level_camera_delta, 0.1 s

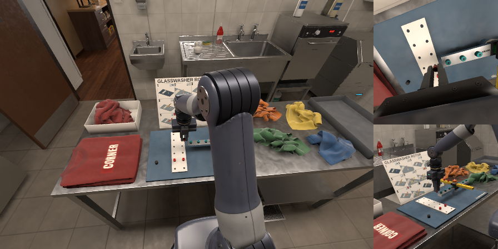R -12 599 499, 0 100 1, 100 0 9, 13. Base. Head -6 45. Camera 706, 0 71 71, 100 0 0

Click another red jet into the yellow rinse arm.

R557489487499500500487 B500500500
